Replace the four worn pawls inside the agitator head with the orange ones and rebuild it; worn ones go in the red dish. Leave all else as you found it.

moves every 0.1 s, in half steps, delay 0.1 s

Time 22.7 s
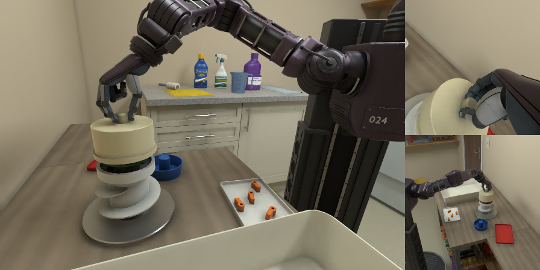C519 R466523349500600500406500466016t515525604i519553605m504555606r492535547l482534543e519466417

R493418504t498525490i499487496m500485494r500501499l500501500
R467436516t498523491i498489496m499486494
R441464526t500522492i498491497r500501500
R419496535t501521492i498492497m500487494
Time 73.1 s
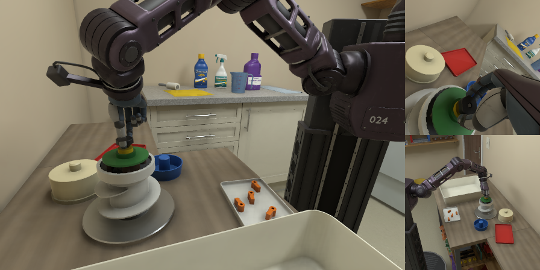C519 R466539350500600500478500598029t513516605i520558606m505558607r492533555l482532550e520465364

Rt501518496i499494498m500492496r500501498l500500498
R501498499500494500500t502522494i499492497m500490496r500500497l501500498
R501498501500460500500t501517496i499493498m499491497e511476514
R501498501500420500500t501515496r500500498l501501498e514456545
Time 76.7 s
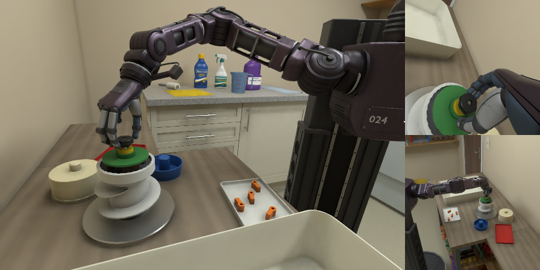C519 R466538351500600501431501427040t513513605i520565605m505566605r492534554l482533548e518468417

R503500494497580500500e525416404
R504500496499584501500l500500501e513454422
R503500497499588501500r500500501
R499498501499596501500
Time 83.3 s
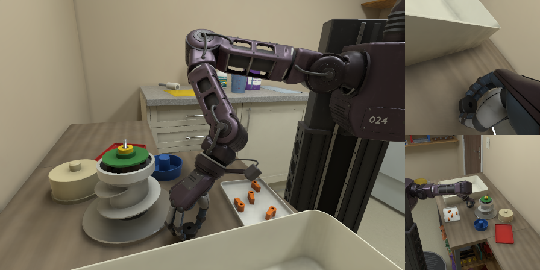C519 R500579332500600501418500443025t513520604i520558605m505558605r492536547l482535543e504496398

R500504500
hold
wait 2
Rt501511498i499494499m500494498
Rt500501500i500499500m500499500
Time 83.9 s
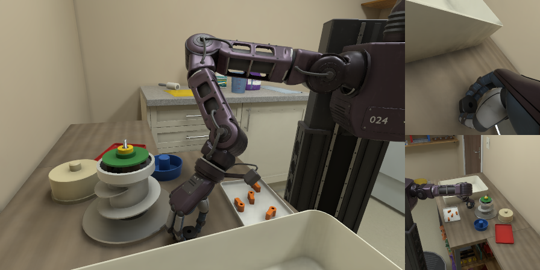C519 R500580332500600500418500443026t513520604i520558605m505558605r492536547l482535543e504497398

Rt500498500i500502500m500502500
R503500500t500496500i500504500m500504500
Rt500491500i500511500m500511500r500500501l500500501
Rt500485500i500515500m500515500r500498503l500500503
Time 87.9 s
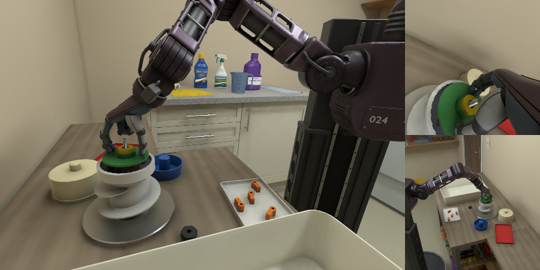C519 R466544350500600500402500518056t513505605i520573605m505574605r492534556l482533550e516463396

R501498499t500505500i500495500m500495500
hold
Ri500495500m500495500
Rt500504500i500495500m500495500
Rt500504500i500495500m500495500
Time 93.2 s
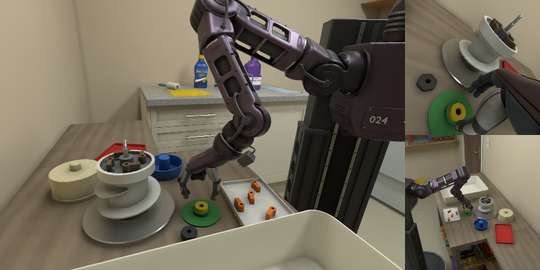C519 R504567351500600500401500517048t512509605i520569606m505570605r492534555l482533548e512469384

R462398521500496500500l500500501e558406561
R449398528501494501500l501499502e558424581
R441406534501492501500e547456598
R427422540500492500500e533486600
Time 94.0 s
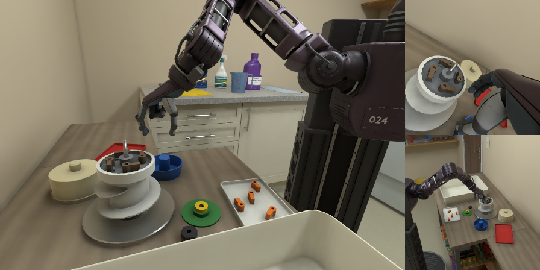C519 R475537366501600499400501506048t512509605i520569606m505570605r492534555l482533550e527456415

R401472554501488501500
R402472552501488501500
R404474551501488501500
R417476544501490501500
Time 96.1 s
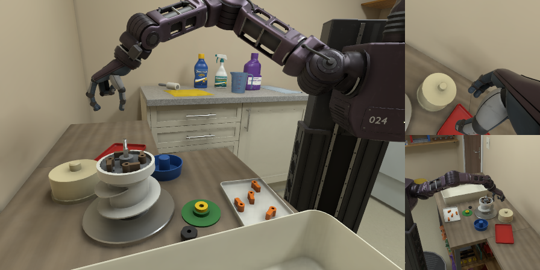C519 R446529380500600500400500493048t512509605i520569606m505570605r492534555l482533550e522465421

B467492538
B458489549
B450487559
B444485566
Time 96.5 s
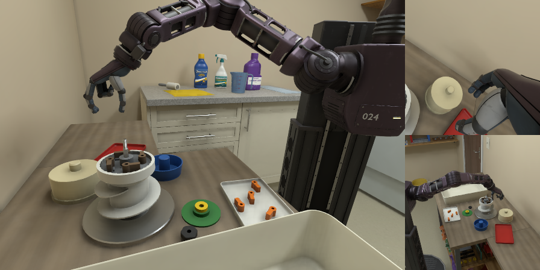C519 R448529375500600500402500482048t512509605i520569606m505570605r492534555l482533550e519465424

B439483574
R503498503 B437482576
B436482577
B437482575
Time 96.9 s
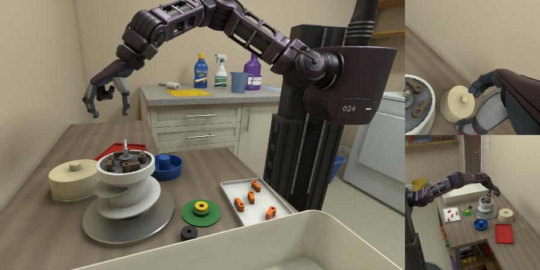C519 R454529365500600500408500461048t512509605i520569606m505570605r492534555l482533550e512465428

B441484571
B446485564
B454488555
B463490545
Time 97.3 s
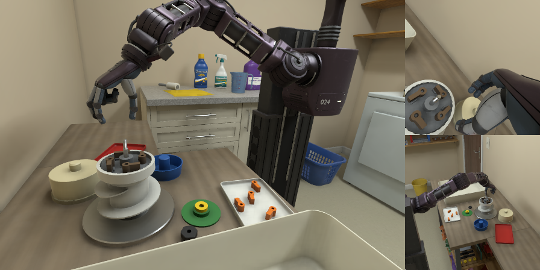C519 R461529357500600500417500444048t512509605i520569606m505570605r492534555l482533550e506465429

B473493533
B483496520
hold
hold
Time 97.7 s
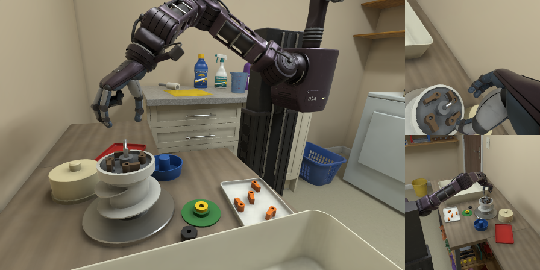C519 R465529354500600500422500437048t512509605i520569606m505570605r492534555l482533550e504465430

hold
hold
hold
hold
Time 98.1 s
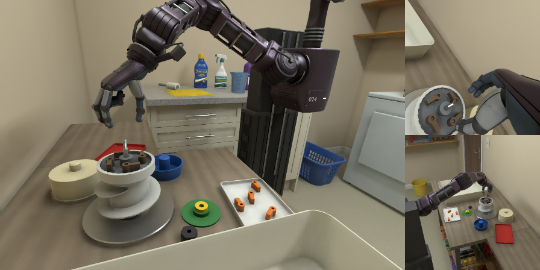C519 R465529353500600500422500437048t512509605i520569606m505570605r492534555l482533550e504465430

hold
hold
Ri500501500
Rt500497500i499504500m500494498
Rt500491501i497511501m499478487
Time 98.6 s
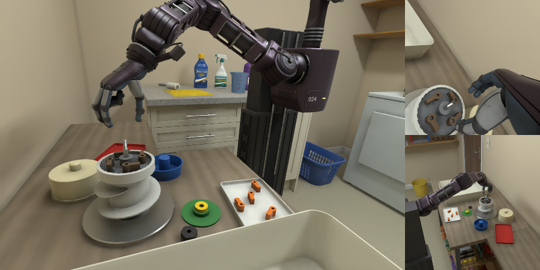C519 R465529353500600500422500437048t512509605i519570606m505569605r492534555l482533550e504465430

Rt500484499i494516499m499469471
Rt500484498i494515498m500475465
Rt500489498m501487470
Rt500494499
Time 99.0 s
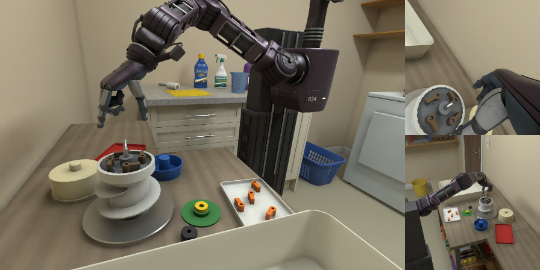C519 R465529353500600500422500437058t512492604i513588604m505537570r492534555l482533550e504465430

hold
Rm500500497
Rt500511501i500493501m500500499
Ri500489501
Rt500514501i500488501
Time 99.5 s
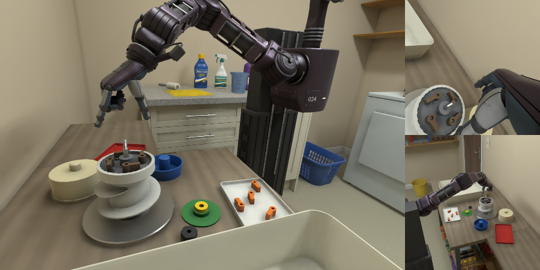C519 R465529353500600500422500437049t512497605i513582605m505536563r492534555l482533550e504465430

Rt500511500i500487500
Rt500512500i500488500
Rt500504500i500495500m500500499
Ri500498500m500501500
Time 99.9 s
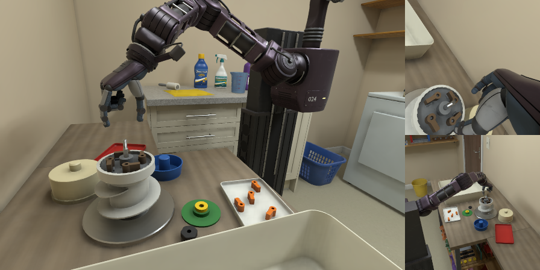C519 R465529353500600500422500437031t512509605i513569605m505537562r492534555l482533550e504465430

Rt500501500i500497500m500501500
Rt501508499i501491499m500500499r500500499l500500499
Rt500504500i500497500m500499500r500501500l500501500
Rt500504500i500495500
Rt500499500i500503500m500500501r500500501l500500501
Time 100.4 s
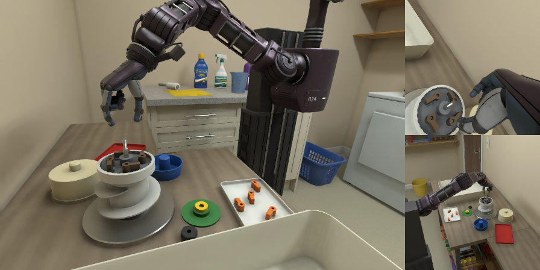C519 R465529353500600500422500437024t513514604i513564605m505536562r492534555l482533550e504465430

R501502501500502500500t500499500i500502500
R500512503500510500500
R496524504500520500500
R493534507500528500500
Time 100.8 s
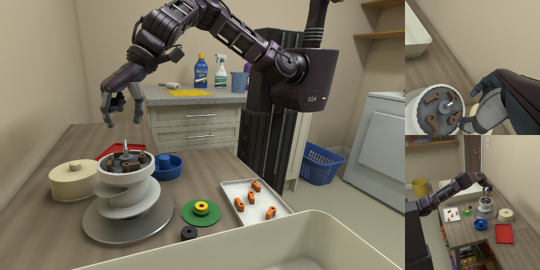C519 R464533354500600500417500444025t513513604i513566605m505537563r492534556l482533550e505465428

R490540510500534500500
R490540510501536501500
R490540507500534503500
R494542506500524500500
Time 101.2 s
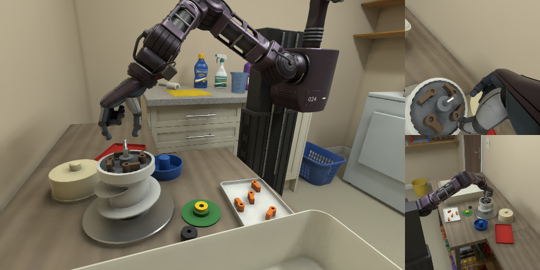C519 R462540356500600500407500463025t513513604i513566605m505537563r492534556l482533550e505466422

R496542504500516500500
R500538503
R501526501
R504514501
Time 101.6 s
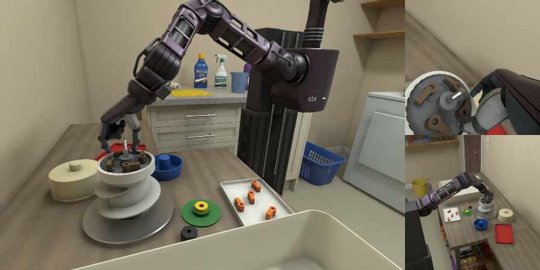C519 R461548356500600500405500470025t513513604i513566605m505537563r492534556l482533550e504469419

hold
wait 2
Rt500503500i500498500
Rt500505500i500495500
Rt500505500
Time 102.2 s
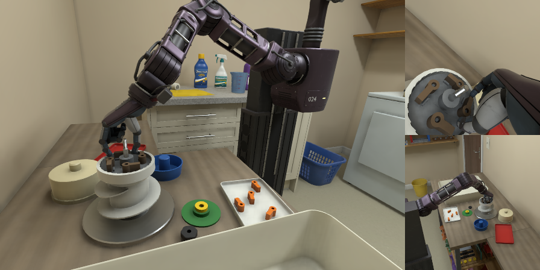C519 R461548356500600500405500470023t513515604i513564605m505537563r492534556l482533550e504469419

Rt500505500i500496500
Rt500504500i500496500
Rt500501500i500499500
Rt500504499i500495499m500500499r500500499l500500499
Rt501509498i501491498m500500497r500500497l501500498
Rt501510498i501490498
R503488500t501510498i501490498m500500497l501500498
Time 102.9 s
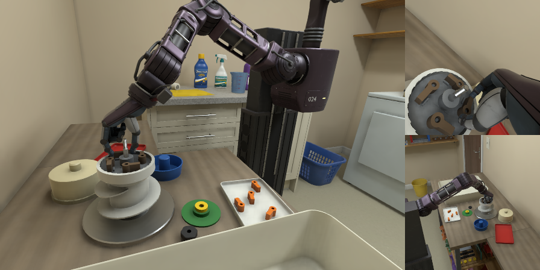C519 R461548356500600500405500470017t513519604i513560605m505537561r492534554l482533549e504469419

R503472500m500500497r500500498l501500498
R501450501t500510498r500500498
R501436504m500500497r500500498l500500498
R492448523500494500500
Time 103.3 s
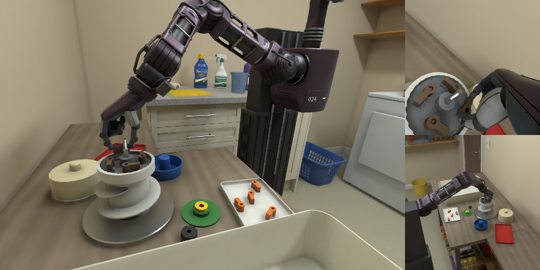C519 R461542357500600500405500470017t513519604i513560605m505537558r492534552l483533547e506466422

R480480545500488500500t501510498m500500497r500500498l500500498
R470516569500482500500
R462540583500478500500
R461554591500478500500m500501498r500500498l500501498
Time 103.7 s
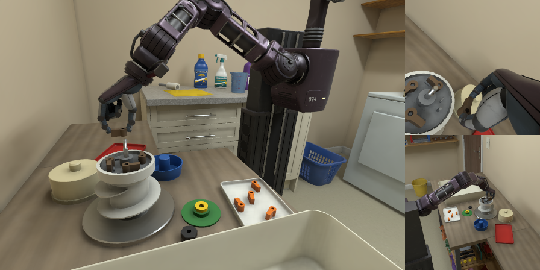C519 R456539367500600500408500461017t512519604i513560605m505537555r492533550l482533545e504465432

R461560591500478500500
R462562589500478500500
R462560589501476501500
R461558588501476501500r500501499l500501499
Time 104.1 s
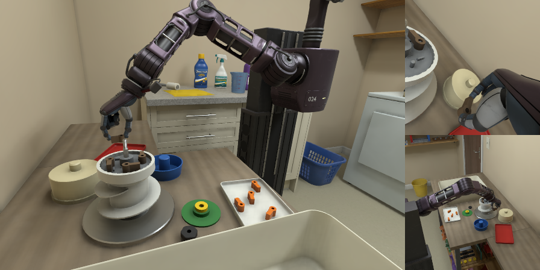C519 R447552385500600500415500447017t513519604i513560605m505538553r492533548l482534543e501471444

R461558588501478501500
R465552578500480500500
R473544564501484501500
R486528540501490501500r499501500
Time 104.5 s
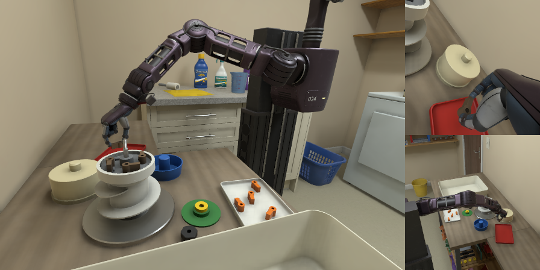C519 R439563402500600499424500435017t513519604i513560605m505538553r492534548l482535543e498487460

hold
R503500500
hold
R503498500500498500500r500501499
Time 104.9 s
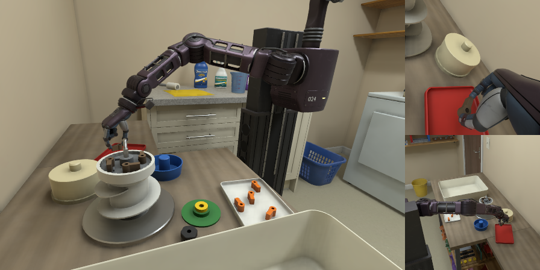C519 R438566406500600500426500433017t513519604i513560605m505538553r491535548l482535543e498490462

hold
R503498497500500500500
R503498497
hold
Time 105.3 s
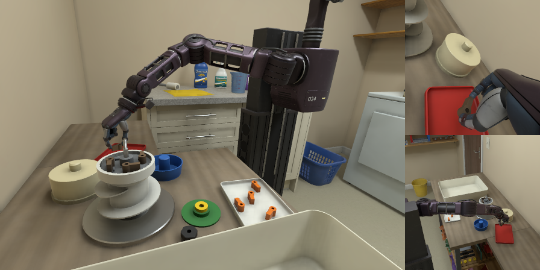C519 R438566406500600500426500432017t513519604i513560605m505538553r491536547l482535542e498490462

R504500499500498500500
R506508497500490500500
R506518494500482500500
R504528493500476500500
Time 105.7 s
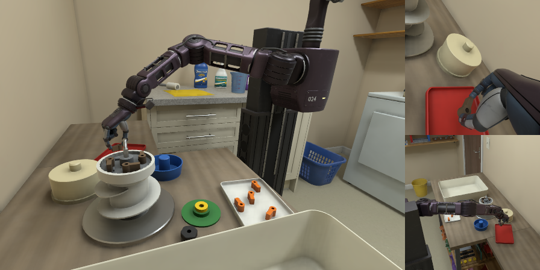C519 R438567405500600500429500429017t513519604i513560605m505538553r491536547l482535542e497495464

R504534493500476500500
R504540496
R504538499
R504530499
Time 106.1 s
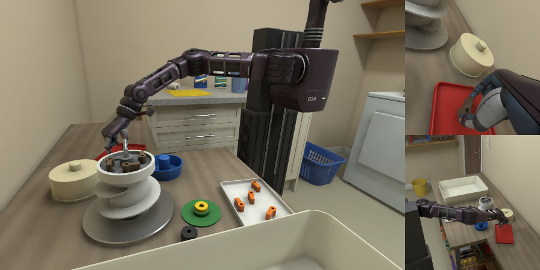C519 R438575404500600500439500421017t513519604i513560605m505538553r491536547l482535542e497505464

R504518499
hold
hold
hold
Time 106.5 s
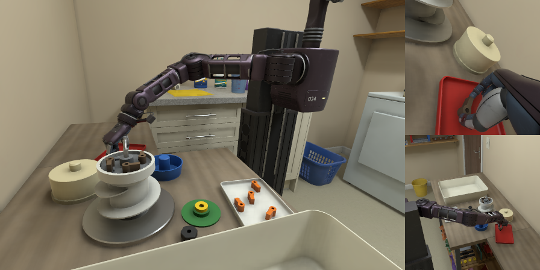C519 R438578404500600500439500421017t513519604i513560605m505538553r491536547l482535542e497506464

hold
Rt501509498i501491498
Rt500504499i500496499
Rt500499500i500501500
Rt500497500i500503500
Rt500496500i500504500
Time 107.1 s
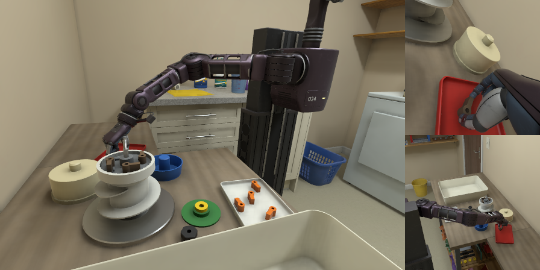C519 R438578404500600500439500421020t512517604i513562605m505538553r491536547l482535542e497506464

hold
Rt500497500m500499502r500500501l500500501
Rt500498500i500501500m500499505r500497503l500499502
Rt500498500i500501500m500498506r500498505l500498505
